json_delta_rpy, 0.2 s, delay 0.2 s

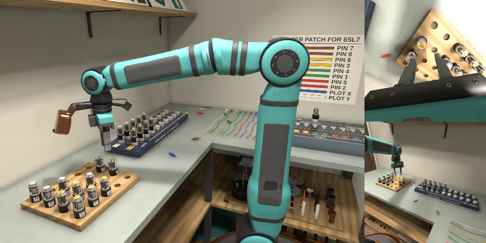R 585 -59 145, 1 -1 -100, -55 83 -1, 42. Base. Camera 227 745 514, 11 -94 -33, -99 -11 -2

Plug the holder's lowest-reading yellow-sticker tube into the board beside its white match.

{"arm": {"position": {"x": 1.3, "y": 49.3, "z": -6.4}, "rotation": {"roll": 0.1, "pitch": 0.1, "yaw": -1.2}}}
